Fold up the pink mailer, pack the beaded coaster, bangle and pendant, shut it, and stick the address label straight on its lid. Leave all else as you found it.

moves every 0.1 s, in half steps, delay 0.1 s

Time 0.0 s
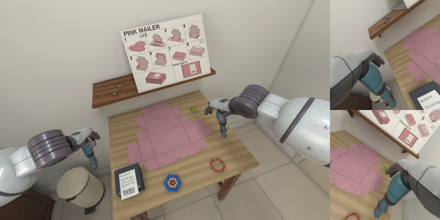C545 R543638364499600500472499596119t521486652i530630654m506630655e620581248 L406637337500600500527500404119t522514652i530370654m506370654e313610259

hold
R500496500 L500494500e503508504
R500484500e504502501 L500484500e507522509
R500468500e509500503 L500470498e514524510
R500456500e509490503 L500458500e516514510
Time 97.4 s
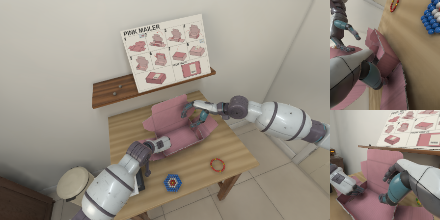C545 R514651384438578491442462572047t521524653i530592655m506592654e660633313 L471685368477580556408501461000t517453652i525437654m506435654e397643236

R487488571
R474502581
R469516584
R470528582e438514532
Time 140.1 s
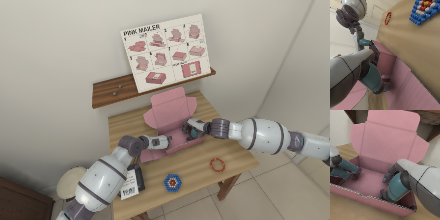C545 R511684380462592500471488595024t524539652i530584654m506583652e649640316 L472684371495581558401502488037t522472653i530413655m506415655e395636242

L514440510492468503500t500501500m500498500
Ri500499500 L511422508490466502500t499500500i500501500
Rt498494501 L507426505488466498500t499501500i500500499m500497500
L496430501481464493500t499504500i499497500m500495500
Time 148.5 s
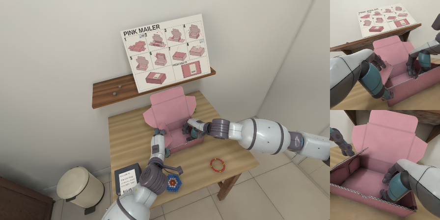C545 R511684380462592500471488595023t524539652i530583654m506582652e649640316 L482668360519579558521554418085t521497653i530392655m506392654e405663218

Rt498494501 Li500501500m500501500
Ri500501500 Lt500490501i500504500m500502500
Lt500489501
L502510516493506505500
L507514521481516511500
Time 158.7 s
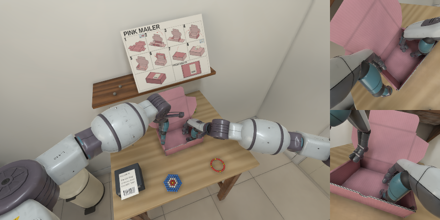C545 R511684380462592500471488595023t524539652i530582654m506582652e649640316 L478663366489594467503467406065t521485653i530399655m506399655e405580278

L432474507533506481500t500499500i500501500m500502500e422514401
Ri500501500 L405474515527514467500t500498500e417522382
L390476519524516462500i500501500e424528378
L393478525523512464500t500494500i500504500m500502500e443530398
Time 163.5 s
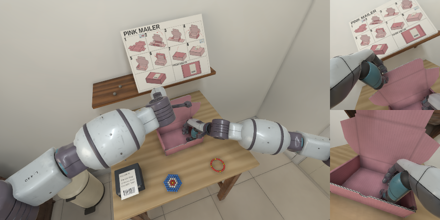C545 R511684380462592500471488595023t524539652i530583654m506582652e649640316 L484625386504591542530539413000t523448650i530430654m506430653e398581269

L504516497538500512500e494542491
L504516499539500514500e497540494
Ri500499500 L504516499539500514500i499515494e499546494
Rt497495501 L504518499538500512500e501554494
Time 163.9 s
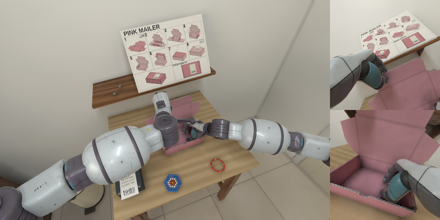C545 R511684380462592500471488595023t524539652i530584654m506582652e649640316 L485625386496577564525563427000t523447650i530429654m506429653e396589267

L504520499538500512500e501554494
L499526508536500512500e506556497
Rt497494501 L496536523534500513500e513554504
Ri500501500 L489546536530500511500e515548508
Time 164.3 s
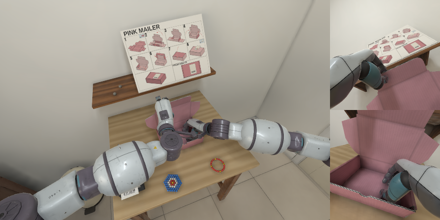C545 R511684380462592500471488595023t524539652i530583654m506582652e649640316 L485627386490556582519582446000t523446649i529428654m506429653e397599266

L487552545522502509500t501490497i500518494m501506498
R504548497 L487554549515502506500
L487550547511500504500
L488552542507500503500e518524513
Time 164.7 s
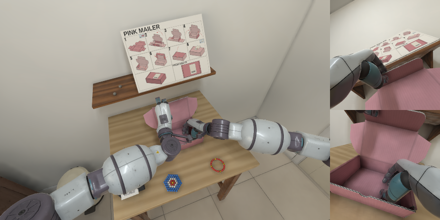C545 R511684380462592500471488595023t524539652i530583654m506582652e649640316 L482633394488542590514590459000t523447650i529429654m506429654e400607268

Rt497495501i500499500 L488550542504500501500t501488495e519518515
L488552540502500502500e518522513
L490554538502500502500e520526513
L491548536502500502500t501492497i500511496m500503499e518522511
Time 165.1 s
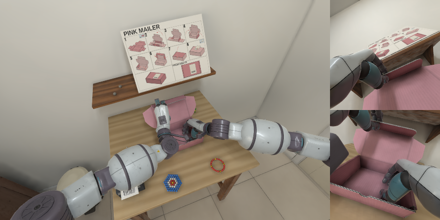C545 R511684380462592500471488595023t524539652i530583654m506582652e649640316 L479641401487539591513592463000t522448651i529430654m506429654e404612271

Rt497494501 L491542532t501495498i500509496m500502499e516516510
Ri500501500 L497526519496500499500t500497499i500505498m500501499
L503504504489500498500t500499500i499500500m500501500
L505486493487500496500t500499500m500499500
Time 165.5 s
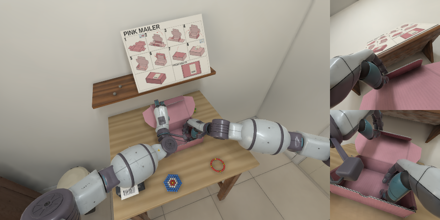C545 R511684380462592500471488595023t524539652i530583654m506582652e649640316 L478646405487539591513592463000t522449651i530430654m506428654e407615273

L504480489485500496500t500500499i500499500
Rt497495501i500499500 L504484489485500496500
Rm499501502 L505484491487500496500t500501500i500499500m500499500e487472496
L505482491487500496500t500505501i500496500m500496500
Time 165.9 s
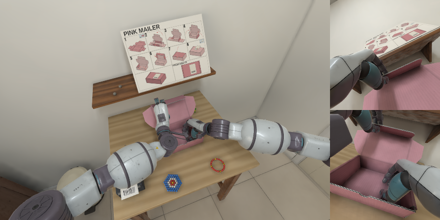C545 R511684380462592500471488595023t524539652i530583654m506582652e649640316 L479642402488547587516588454002t522450650i529427655m506426654e404611271

L507482491487500496500t499512502i500491500m500491500
L507482491487500496500t499512502i501490500m500491500
Rm499502502 L505482491485500496500t499510502
Rt497494501 L500478488485502492500t500505501i500499500m499500500
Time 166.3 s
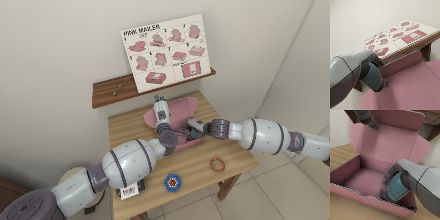C545 R511684380462592500471488595023t524539652i530583654m506582652e649640316 L481637398490555583518583447023t521461652i530418655m506417654e401606270

Ri500501500 L493476481484506488500t500504500m500501500e474462478
L481472471481510483500t500504500i499500500m500499500e459454458
L467468461478516475500i500499500m500499500e443450432
Rt497495501i500499500 L458466454475520472500t500503500i500497500m500498500e438448417
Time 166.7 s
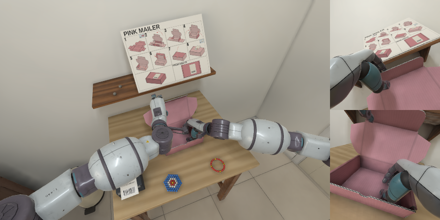C545 R511684380462592500471488595023t524539651i530583654m506582652e649640316 L479631392500565576523574436029t521466653i529417655m506417654e396599265

Rt497496501m499501502 L456464452473522470500t500503500m500498500
L468472465478518475500
L484488486488510486500
Rt497495501
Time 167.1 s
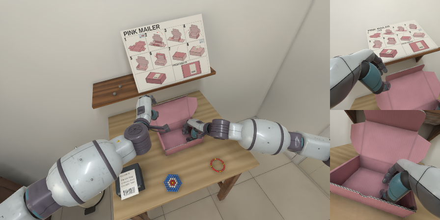C545 R511684380462592500471488595023t524539652i530582654m506582652e649640316 L472625382522574564526558423034t521469653i530415655m506415654e384589248

L499506508
Rt497494501i500501500m499502502
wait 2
L499504506
hold
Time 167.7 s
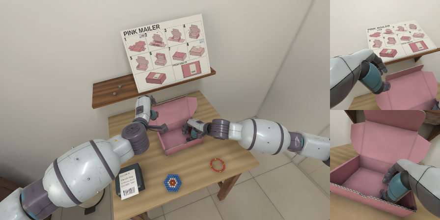C545 R511684380462592500471488595023t524539652i530583654m506582652e649640316 L472625382523574563526557422034t521469653i530415655m506415654e384588247

Rt497495501
Ri500499500m499501502
hold
R502542498 L496506503498502500500t500502500i500498500m500498500
R501514504t497494501i500501500m499502502 L484514490485510506500t500505500i500495500m500495500
R498480511500500502500t497493501i500502500m499503502 L470520476471522511500t500502500i500499500m500499500e487426470
R497446517500498502500t497492501i500503500 L464520465464528514500t501504500i500497500m500497500
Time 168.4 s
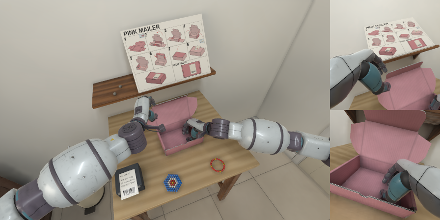C545 R511684380462593499471489595025t523537652i530583654m506582653e649640316 L470627380524579556520553417040t521472653i530412655m506411654e383586245

R497420517t499495501m500503501 L465518459462528514500t501501500m500499500
R496422513502498500500e499466522 L469518458464528514500t500505500i500495500m500495500
R496430515500496500500i500501500e498464523 L470518464465526512500t500502500i500497500m500497500
R511440517500492498500t500498500i500503500m500503500e509460517 L469518470467524511500t500503500i500497500m500497500e520404501
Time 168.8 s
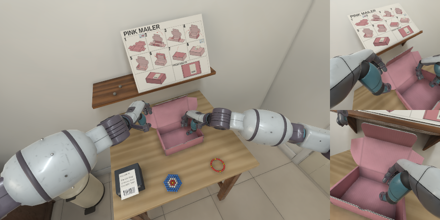C545 R510668383461592500470488595035t521530653i530585654m506586654e649634320 L463631371524592530498531405046t521475653i530409655m506409654e382566239

R533452517499486494500t500498500 L472516474467522511500t500505500i500495500m500495500e517438505
R553462514500480490500m500501500 L475520472472524513500t500508500i500492500m500492500e507482505
R565458516500474486500t500497500i500503500m500503500 L484528474482532513500t500511500i500490500m500490500e499512504
R574460519499468484500t500498500i500502500m500502500 L489540480492542513500t500511500i500489500m500490500e495532507
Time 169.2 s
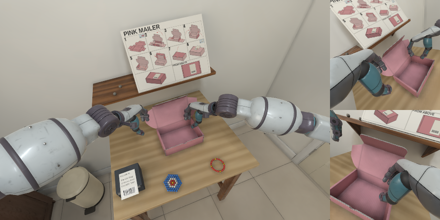C545 R518658386467594496459489590039t521528653i530588654m506588654e653625322 L457635364519598507479511403059t521481653i530402655m506402655e384553239

R578468522501464484500t500497500i500503500m500503500 L491548483498546512500t500512500i500489500m500489500e493546509
R579484524501462484500 L492548485500548510500t500511500i500489500m500489500e491552506
R579496524503460483500i500501500 L491548483500548510500t500509500i500492500m500491500
R578502522503458483500 L491546483502548512500i500495500
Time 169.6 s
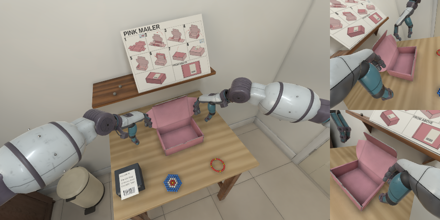C545 R535653391480598491436494576045t521525653i530591654m506591654e662614320 L455644360511599501448507415087t521495653i530388655m506388655e383562240

R578506522503456481500 L491550483502548512500
R572504521503460483500 L495546483502546510500
R545504513502474489500 L504544475500542510500e502530512
L518540463501534508500e501516506
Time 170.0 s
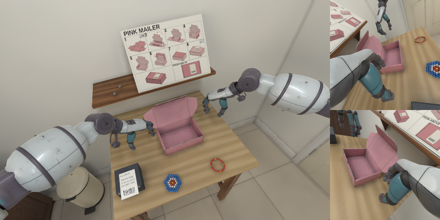C545 R551653395495599491416501554046t521525653i530591654m506591654e666609319 L454654356503600500422503438094t521499653i530385655m506385655e382573242

L545534440501524504500e497506494
R500496500 L566524421500514502500e493496483
L579524409498508500500e493494483
L583524408498506500500e496494488
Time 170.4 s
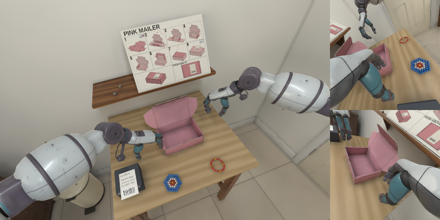C545 R552653395496600491415501553046t521525653i530591654m506591654e666609319 L464661342500600501413500451094t521499653i530385655m506385655e381574241

L583524412498508500500e497494492
L580522415500508500500e502494500
L570532420500506498500e503502504
L558542432500506498500e504512510
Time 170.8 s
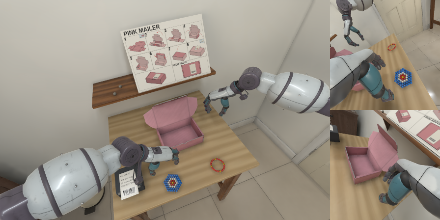C545 R552653396496600491415501553046t521525653i530591654m506591654e666609319 L481666324499600500411499455094t521499653i530385655m506385655e381572240

L534562460e507524519
L514572488e505530519
L502550500e506522515
L498520500
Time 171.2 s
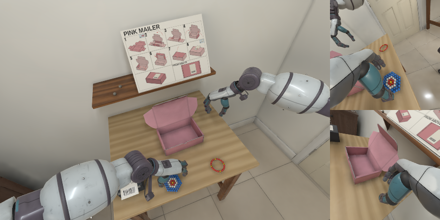C545 R552654395496600491415501553046t521525653i530591654m506591654e666609319 L488679317500600500410500457094t521499653i530385655m506385655e382576243

hold
hold
hold
hold
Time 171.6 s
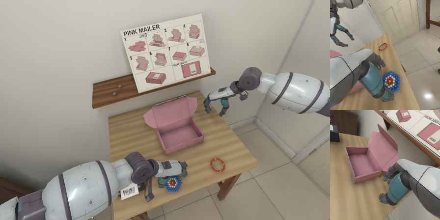C545 R552653395496600491415501553046t521525653i530591654m506591654e666609319 L488679317500600500410500457094t521499653i530385655m506385655e382577243

R500500500 L500500500
R501496496 L501498496
hold
L500498498
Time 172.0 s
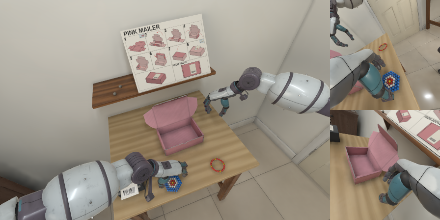C545 R552653395496600491415501553046t521525653i530591654m506591654e666609319 L488679316500600500410500457094t521499653i530385655m506385655e382577243

R500500500
hold
hold
L501512496500506500500
